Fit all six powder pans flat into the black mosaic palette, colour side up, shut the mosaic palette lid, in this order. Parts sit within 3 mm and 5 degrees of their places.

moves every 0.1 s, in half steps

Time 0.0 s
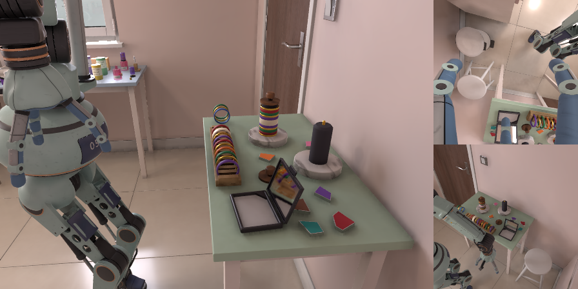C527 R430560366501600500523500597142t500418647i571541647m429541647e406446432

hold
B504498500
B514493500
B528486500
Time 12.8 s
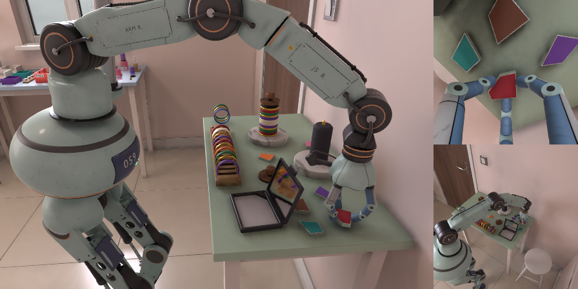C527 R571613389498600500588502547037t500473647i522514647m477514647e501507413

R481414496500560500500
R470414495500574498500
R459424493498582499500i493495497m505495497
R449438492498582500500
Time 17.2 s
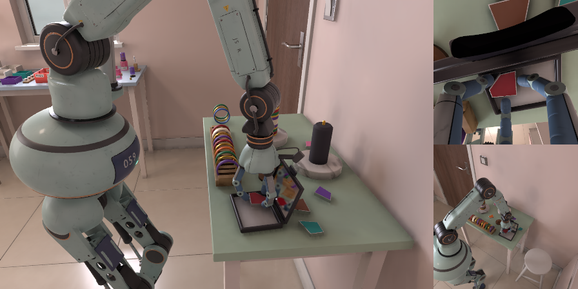C527 R525614406504600501441503419045t500469647i526515646m474515647e487474418

R495456497500486500500t500490499
R496430491500464500500
R504412483499442502500
R522406472497434505500
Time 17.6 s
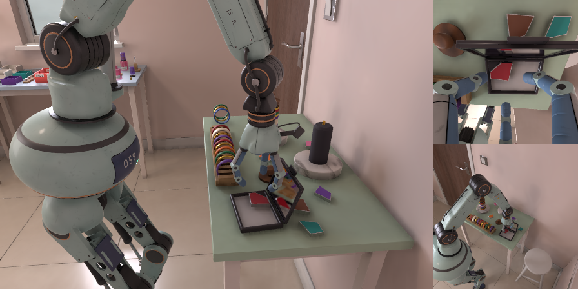C527 R525597403503600501470502405064t500460646i534520647m465520647e479465419

R545410465497434505500
R570430465499430504500
R588456471501426504500
R599486491501424504500
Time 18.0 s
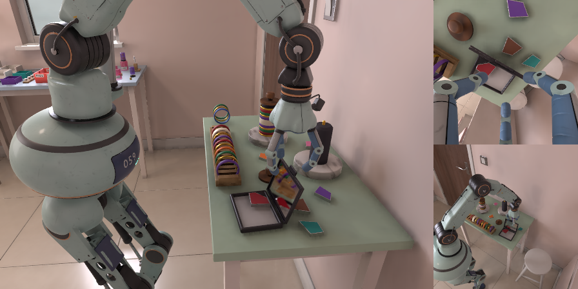C527 R541584396499600501524501403065t500460646i535520647m465520647e479464419

R600512513499428504500
R592542523500436502500
R580566524502444500500
R556574517501462498500
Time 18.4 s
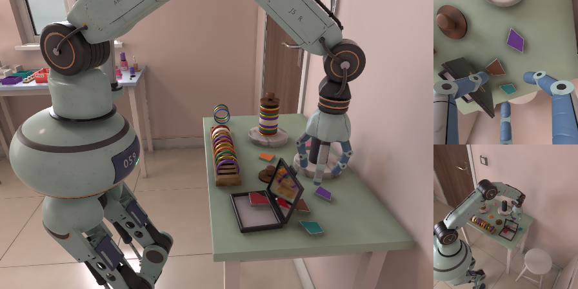C527 R560594401496600500565503424065t500460646i535520647m465520647e492481420

R530570513500482498500
R496562507500510498500
R469554501500532498500
R469544499500530498500
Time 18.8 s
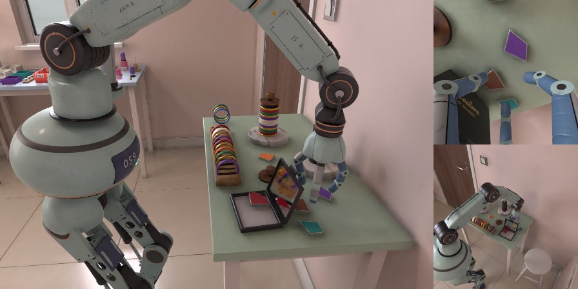C527 R558607402497600500557502418065t500460646i535520647m465520647e496489419

R484532500500518498500
R494518499
hold
hold
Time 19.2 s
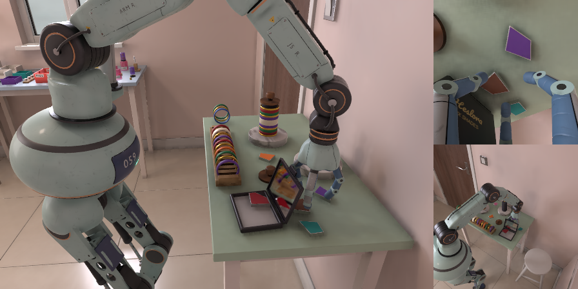C527 R557610402498600500553502415065t500460646i535520647m465520647e497490419

R498518500498502500500
R498534500
R500534500
R502524500500500500500
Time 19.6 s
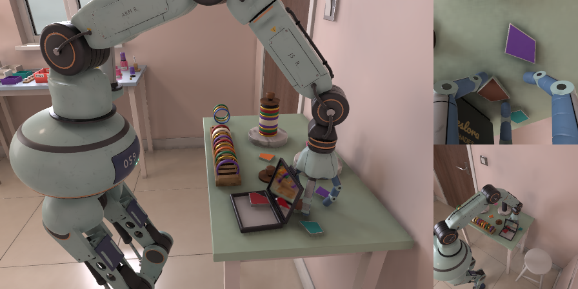C527 R557616402497600500552501414065t500460646i535520647m465520647e498493419

R500514500
hold
hold
Rt500505501i495497501m505497500
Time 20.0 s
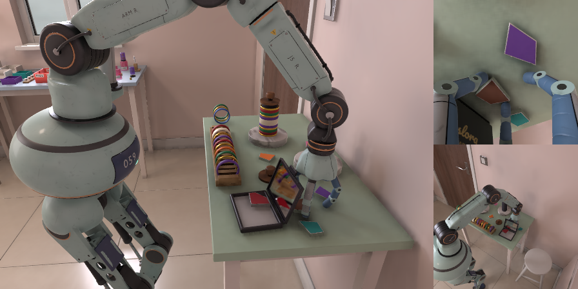C527 R557617402498600500552501414065t500460646i534520646m465520647e499494418

Rt500510501i492495501
Rt500505500i496498500
Rt500506500i495497500m505497500
Rt500503499i498499499m502498499
Rt500507498i494497499m506496498
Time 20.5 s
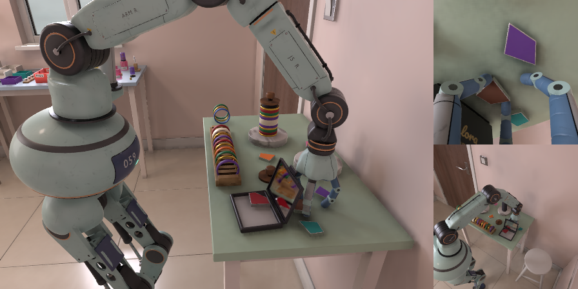C527 R557617402498600500552501414054t500466647i530517646m469519647e499494418

Rt500507498i493496498m507495497
Ri495497499m507494498
Ri498499500
Ri499499500m505493499
hold
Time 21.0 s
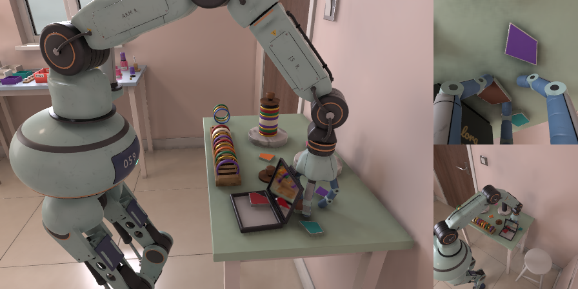C527 R557617402497600500552501414048t500468647i525514645m471519646e499494418

hold
R505498497
R511494495
R519490493
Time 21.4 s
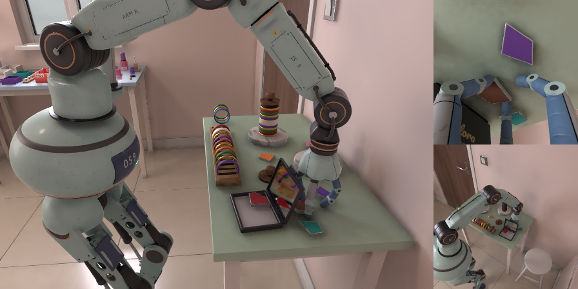C527 R558616401497600500552501414048t500468647i524514645m470519647e499495418

R527490492
R525492492
R521492493
R511494495
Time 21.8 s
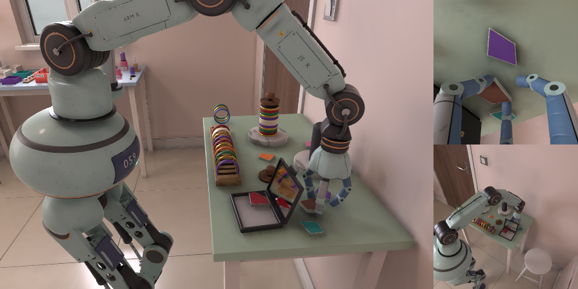C527 R564614400497600500552501414048t500468647i524514645m470519647e500498418

Rm505492498
hold
hold
R500478500500494500500
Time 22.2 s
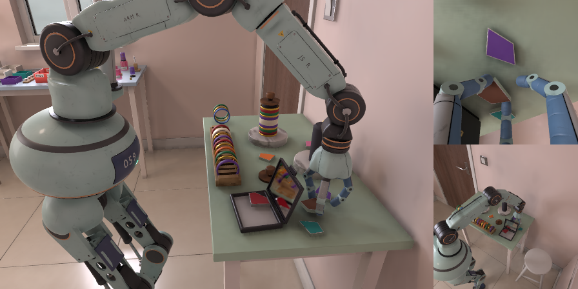C527 R563614400497600500552501415048t500468647i524514645m470519647e500498418

R500454500500482500500
R499434502502458500500
R497424503502434501500
R493422504502420501500
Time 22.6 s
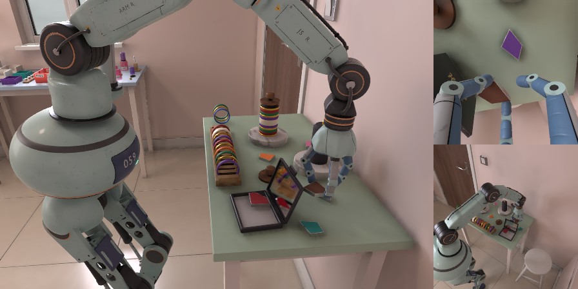C527 R563599400498600500580502440048t500468647i524514645m470519647e496489419

R485428508502414500500
R471434515502414500500
R453440519502414500500
R435458522502412500500
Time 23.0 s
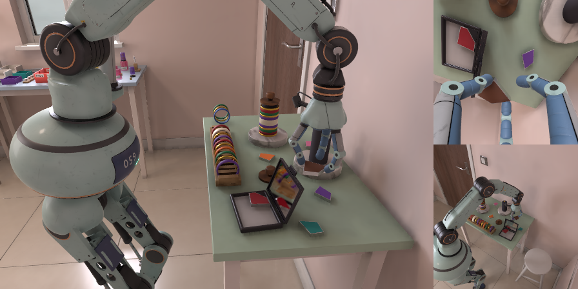C527 R555585403500600499600500502048t500468647i524514645m470519647e488474422

R425480520502414500500
R423492512502414501500
R425496506502414501500
R428502499502412500500
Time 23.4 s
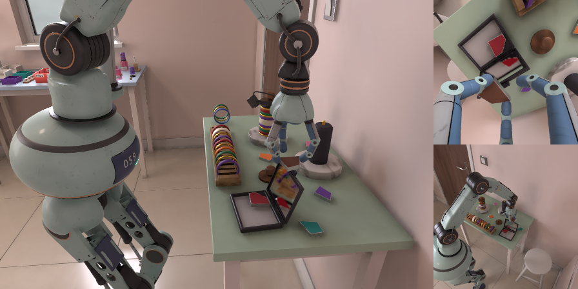C527 R540584406500600500583500556048t500468647i524514645m470519647e479463423

R431510494500414500500
R432520490500412500500
R435528485500412500500
R440538480500412500500
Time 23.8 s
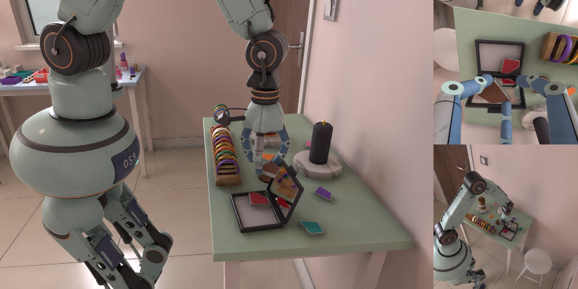C527 R525588404501600500531499595048t500468647i524514645m470519647e473458422

R445548476500412498500
R449556475500414498500
R451562475498416499500
R459566477498428499500
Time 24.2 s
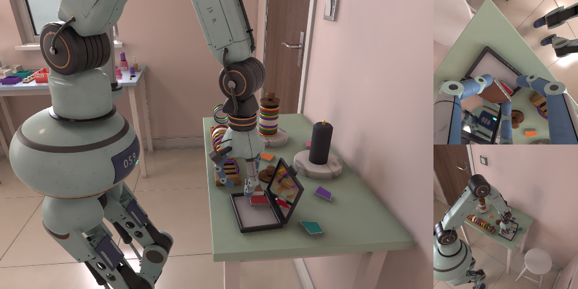C527 R514600398503600501467500595048t500468647i524514645m470519647e475461416

R469566483498444500500
R483554490500466500500
R495538497500486500500
R498520500
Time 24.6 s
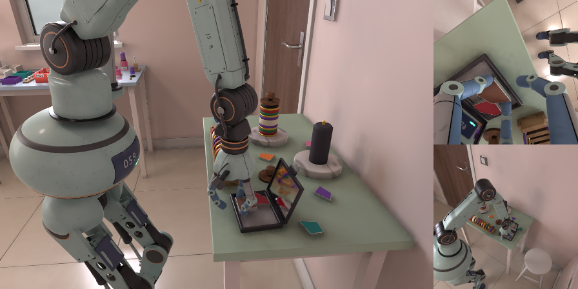C527 R509612396502600501442501582048t500468647i524514645m470519647e480469411

hold
hold
hold
R502504500500498498500
R502510500
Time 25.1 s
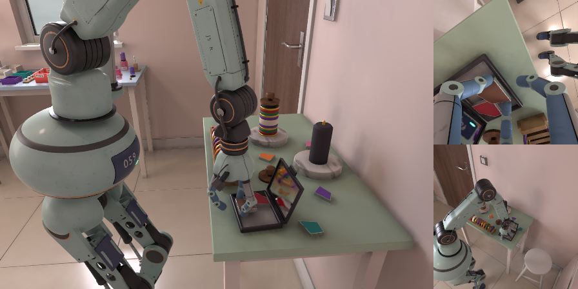C527 R510613396503600500442501581048t500468647i524514645m470519647e481470411

R504508501500498500500
R507504502
R504502501
R500504500
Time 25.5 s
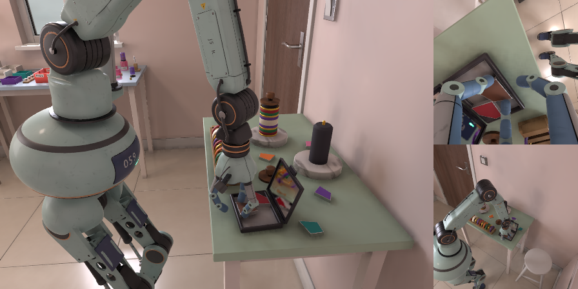C527 R510614396503600500441501581045t500470646i524514645m471516646e482471411

Rt500504500i497499500m506498499
Rt500497501i502502501m501502501
hold
Rt500496501i503502501m500502501
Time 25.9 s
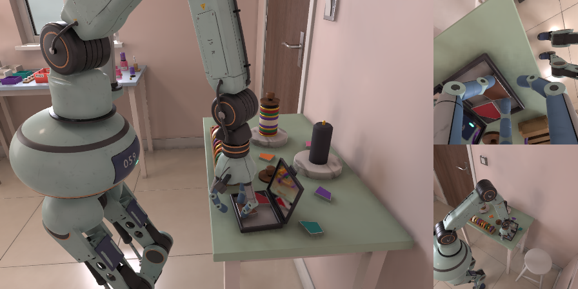C527 R510614396503600500441501581042t500471646i525515646m474515646e482471411

Rt500496501
R500494500
R500472500500500502500t500497501
R500456500499500504500t500500501m500499499
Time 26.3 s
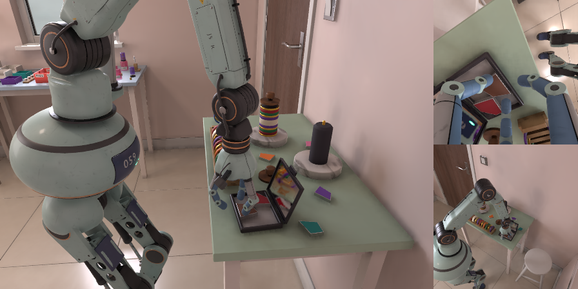C527 R510612396503600500441501581046t500468647i526515646m474516647e480469411

R500454500499500504500t500501500m500499500
R502466500
R502482500500500502500t500501499
hold
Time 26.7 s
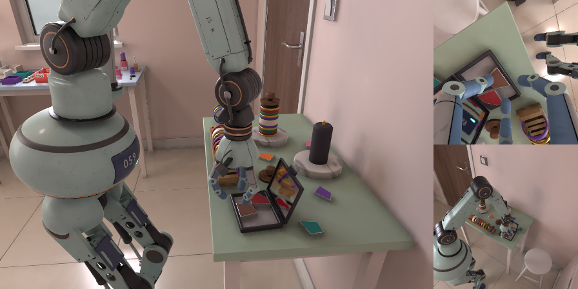C527 R510604396500600500441500581045t500469647i526515646m474515647e477464414

R500500500
hold
Rt500499501i501500501m499501500
Rt500490503i509505503m491505502
Rt500471505i524514505m478513504
Rt500461502i532519502m466520502
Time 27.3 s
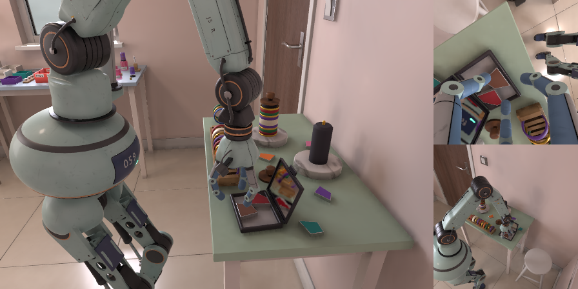C527 R510604396500600500441500581065t500458650i535520650m466520649e477464414

Rt500463498i532518498m466520498
Rt500477496i522512496m475514496
Rt500487496i514508496
Rt500497499i508505498m494503498
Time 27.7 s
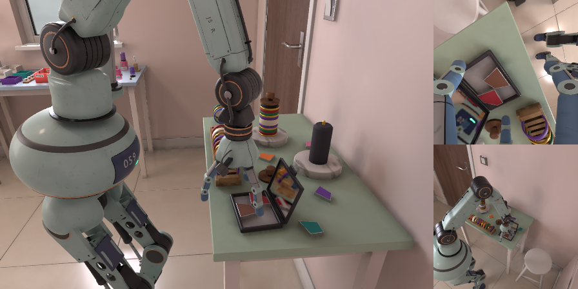C527 R510604396500600500441500581137t500423648i565537648m433539648e477464414

Rt500497499
Rt500499500
Rt500498500
R500494500500502500500t500507500i493496500m507496500
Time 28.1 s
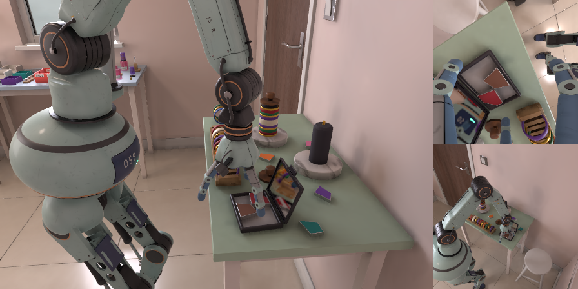C527 R510604396500600500441500581142t500419647i571541647m429541647e477464414

R503476497500510500500t500512500i490494500m510494500
R508458490500520500500i491495499m510495499
R516454482500534502500t500508499i492495499m509495499
R523460474502546501500t500506499i491495499m510495499
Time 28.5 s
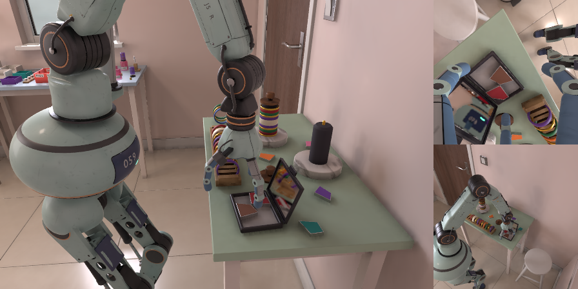C527 R512597394500600500454500589121t500431647i560535647m441534647e473460415

R528464471502552501500t500505499i490494500m511494500
R528472471500552502500t500506500i489494500m511493500
R532476470500554502500t500507500i489494500m511493500
R534480471500554502500t500508500i489494500m511493500
